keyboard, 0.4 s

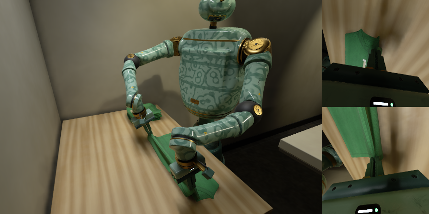R -60 499 797, 32 93 15, -85 35 -40, 3. L 108 498 447, 20 98 10, -88 22 -42, 4. Base. Camera 560, 0 40 92, 100 0 0

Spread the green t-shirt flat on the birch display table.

R> a20 f27 s9 i2 l4 x3 L> a23 f26 s11 i1 l1 x4
